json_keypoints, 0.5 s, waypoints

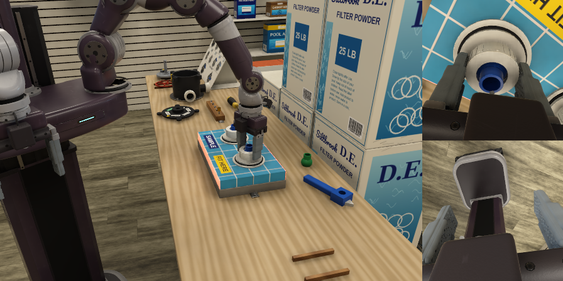R 327 -126 1081, 0 0 -100, 0 -100 0, 94. L 352 467 912, 0 -1 -100, -99 14 0, 58. Base. Camera 926 -247 1399, -65 62 -44, 70 71 -3
{"right": {"points": [326.8, -125.4, 1201.0, 326.6, -68.6, 1080.9, 326.6, -182.6, 1081.1]}, "left": {"points": [352.5, 467.5, 1032.5, 313.4, 472.2, 912.6, 390.4, 461.2, 912.3]}, "base": [0.0, 0.0, 0.000]}

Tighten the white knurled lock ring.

{"right": {"points": [326.5, -125.6, 1200.9, 326.4, -68.9, 1080.8, 326.5, -182.9, 1081.0]}, "left": {"points": [352.6, 467.1, 1032.3, 299.0, 475.8, 912.5, 405.1, 456.9, 912.1]}}
